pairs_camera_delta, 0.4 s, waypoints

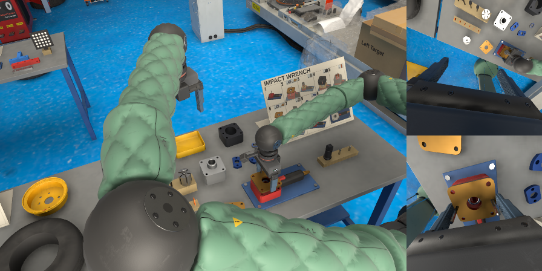R 236 162 1213, 9 74 67, -35 -61 71, 92. L -60 -53 866, 9 74 67, 85 -41 33, 110. Camera 1035, -9 -74 -67

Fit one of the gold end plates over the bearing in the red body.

R: position x=+1 y=+12 z=+11 rotation rx=-0.2 ry=+0.3 rz=-0.2 grip=-12 | L: position x=+0 y=+0 z=+0 rotation rx=+0.0 ry=-0.1 rz=+0.1
